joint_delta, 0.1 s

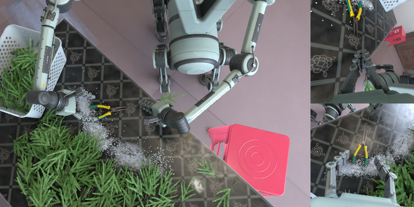R joints -53 114 38 66 -41 88 -108, 527 -475 86, -6 49 -87, 99 11 0, 80. L joints 72 -13 -63 46 -78 87 -9, 507 -271 47, -48 -56 -68, -70 -23 68, 0. Torso joints 135. Camera 786 -225 1095, -26 0 -97, 3 100 0

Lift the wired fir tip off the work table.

L495502497502497495496500
